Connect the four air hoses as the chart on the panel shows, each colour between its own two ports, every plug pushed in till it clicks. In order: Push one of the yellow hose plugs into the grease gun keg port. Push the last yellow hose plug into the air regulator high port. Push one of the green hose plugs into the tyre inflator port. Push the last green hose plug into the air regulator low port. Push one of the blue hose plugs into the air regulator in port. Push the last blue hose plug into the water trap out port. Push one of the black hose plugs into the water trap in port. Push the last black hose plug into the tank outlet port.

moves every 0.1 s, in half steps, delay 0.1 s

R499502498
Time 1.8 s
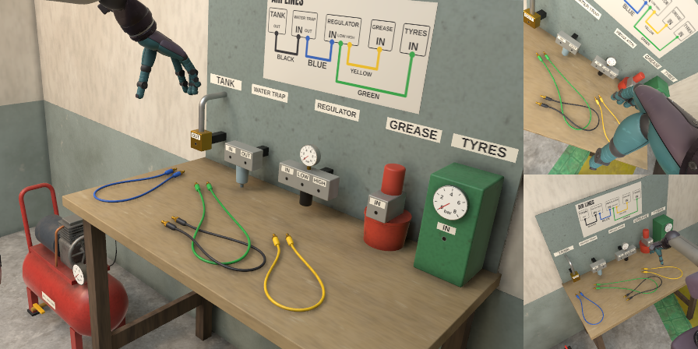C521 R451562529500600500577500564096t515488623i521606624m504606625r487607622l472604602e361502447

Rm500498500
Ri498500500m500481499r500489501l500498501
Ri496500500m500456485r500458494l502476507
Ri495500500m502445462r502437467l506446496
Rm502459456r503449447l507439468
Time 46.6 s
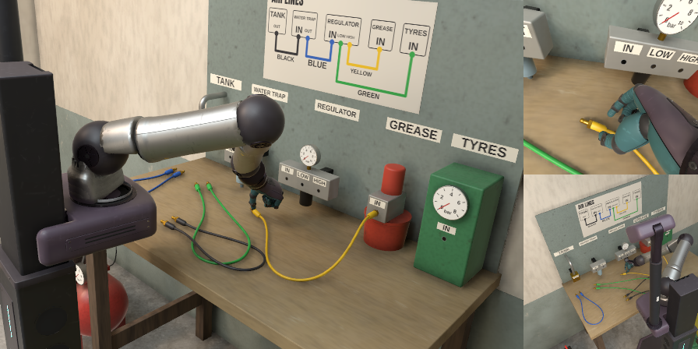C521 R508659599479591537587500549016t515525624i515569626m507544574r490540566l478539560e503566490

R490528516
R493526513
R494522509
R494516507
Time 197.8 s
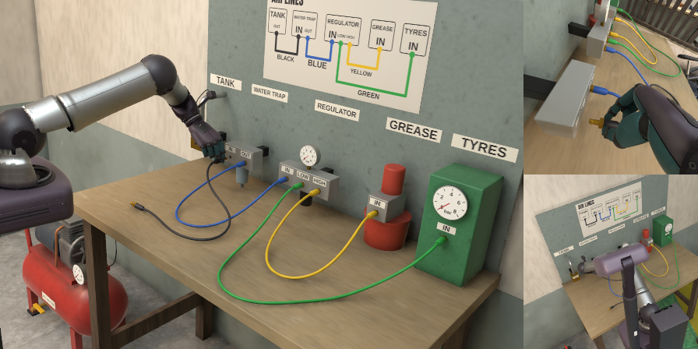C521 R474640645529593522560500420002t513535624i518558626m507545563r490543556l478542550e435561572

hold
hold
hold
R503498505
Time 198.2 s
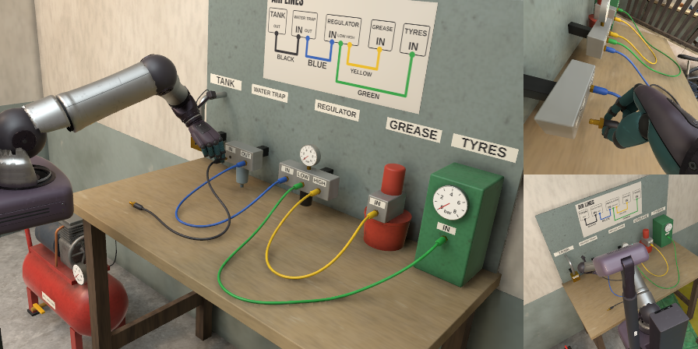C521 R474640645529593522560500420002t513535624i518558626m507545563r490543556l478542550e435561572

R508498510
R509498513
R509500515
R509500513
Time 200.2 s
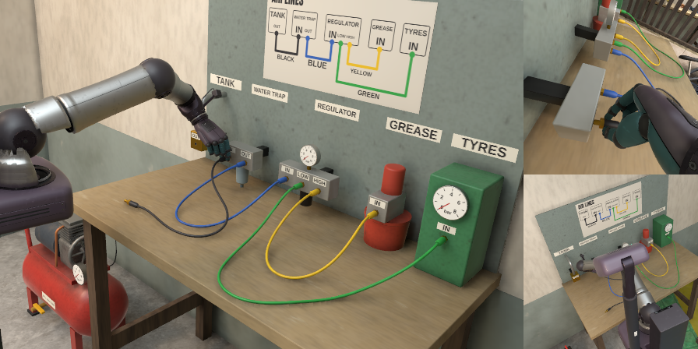C521 R478640649529593522560500420002t512535624i518559626m507545563r490543556l478542550e434564576

hold
hold
hold
hold
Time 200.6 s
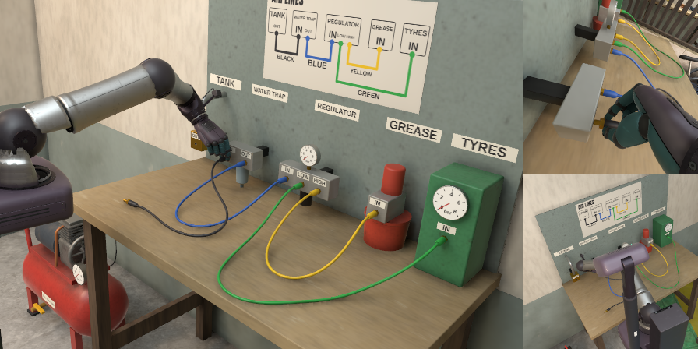C521 R478640649529593522560500420002t512535624i518559626m507545563r490543556l478542550e434564576

hold
hold
hold
hold
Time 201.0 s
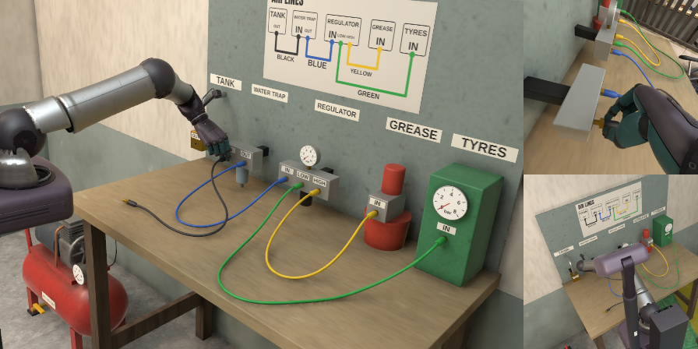C521 R478640649529593522560500420002t512535624i518559626m507545563r490543556l478542550e434564576

hold
hold
hold
R500502508t508528488i503472486
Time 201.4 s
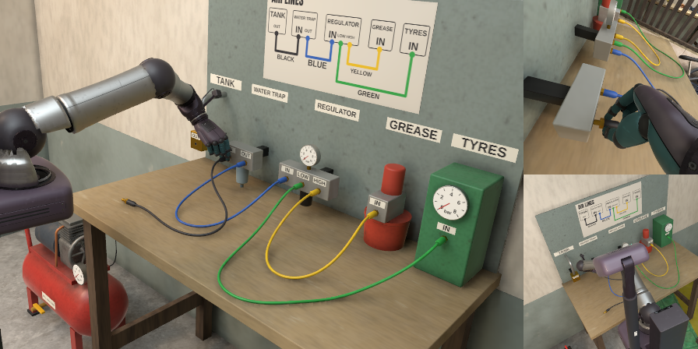C521 R478640649529593522560500420002t512535624i518559626m507545563r490543556l478542550e434564576

R501502513t509531486i504469484
R502502517t509532486i504468484
R504502517
R504502517
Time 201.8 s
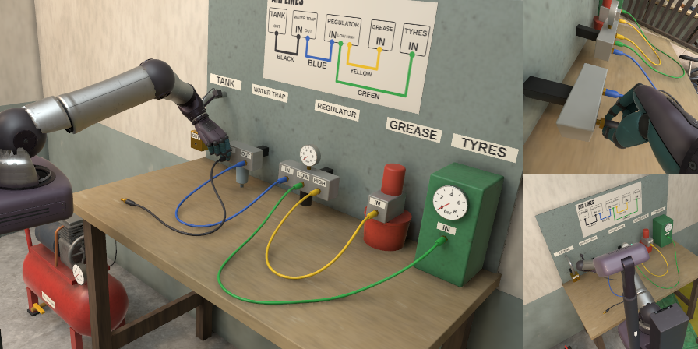C521 R479640650529593522560500420002t512535624i517559626m507545563r490543556l478542550e434565577

R506502518
R505502520
R505504520
R505504520
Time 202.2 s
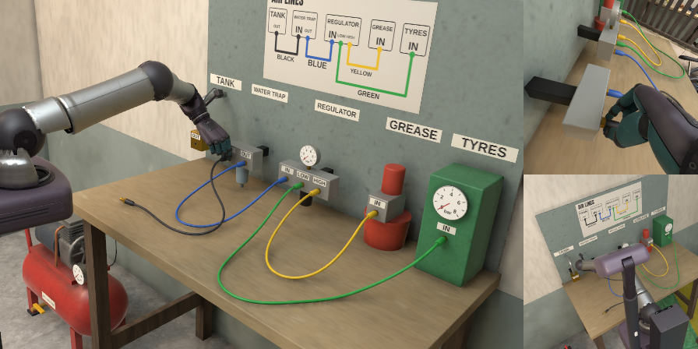C521 R479640652529593521559500420001t511537624i516560626m507545563r490543556l478542550e433567579

R504504517
R504504517t507530486i506465483
R504504517
R504504517
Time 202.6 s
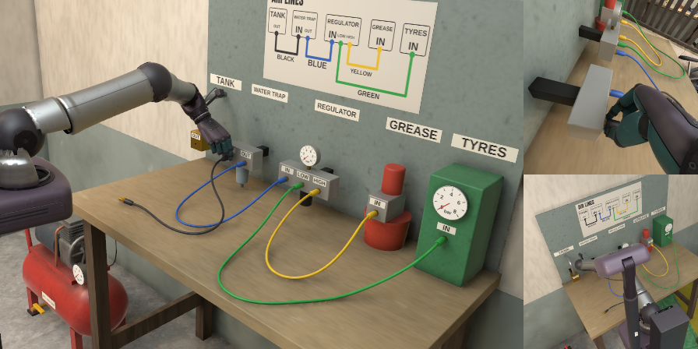C521 R480640653529593521559500419000t510538624i515561627m507545563r490543556l478542550e432568580

hold
hold
hold
hold
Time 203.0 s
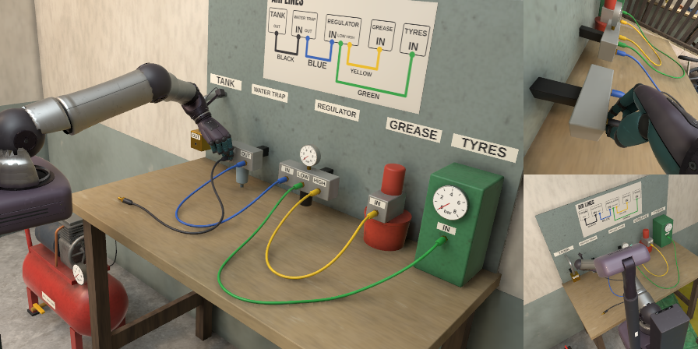C521 R480640653529593521559499419000t508540623i515562627m507545563r490543556l478542550e431568581

hold
hold
hold
hold
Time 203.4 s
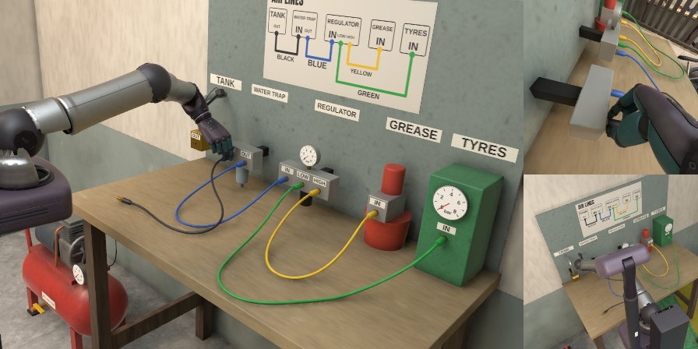C521 R480640653529593521559499419000t508540623i515563627m507545563r490543556l478542550e431569581

hold
hold
hold
hold
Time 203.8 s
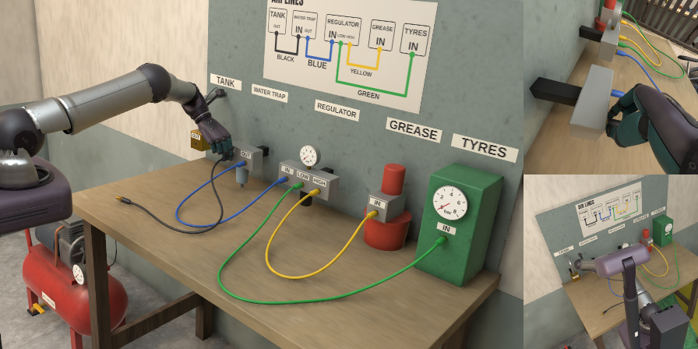C521 R480640653529593520559499419000t508540623i515563627m507545563r490543556l478542550e431569581

hold
hold
hold
hold
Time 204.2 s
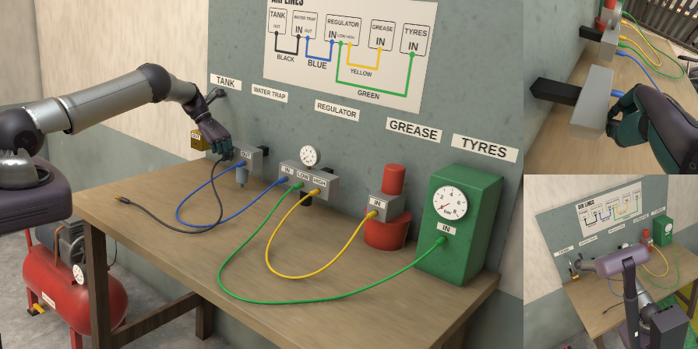C521 R480640653529593520559499419000t508540623i515563627m507545563r490543556l478542550e431569581

hold
hold
hold
hold
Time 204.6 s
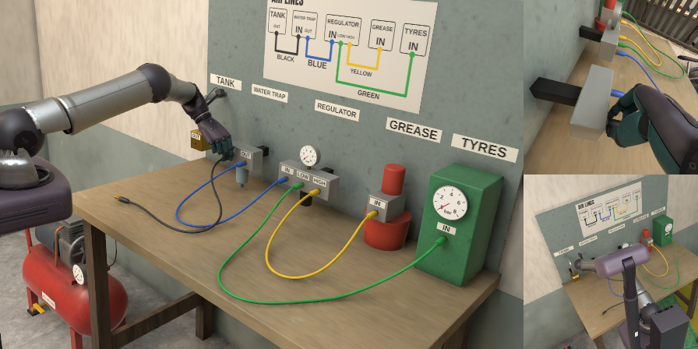C521 R480640653529593520559499419000t508540623i515563627m507545563r490543556l478542550e431569581

hold
hold
hold
hold
